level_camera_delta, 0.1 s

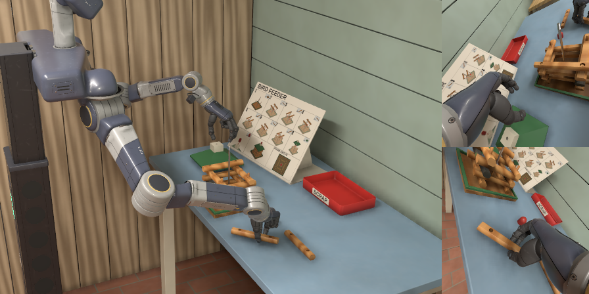R 133 999 1601, 4 99 10, 36 -11 93, 17, tips 15 30 124, 23 62 125, 6 62 125, -10 43 56, -22 41 51. L 13 862 2061, 3 100 -4, -96 4 28, 50, tips 15 -15 124, 23 -79 125, 6 -79 125, -10 -40 66, -22 -39 59. Base. Camera 1021, 0 40 92, 100 -1 0

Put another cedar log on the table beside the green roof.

R500507500499499500485t502521493i499491497m500489495r500500501l500500500 L503496474499519498500t500500500i500500500m500500500r500500499l500500499 B500500500
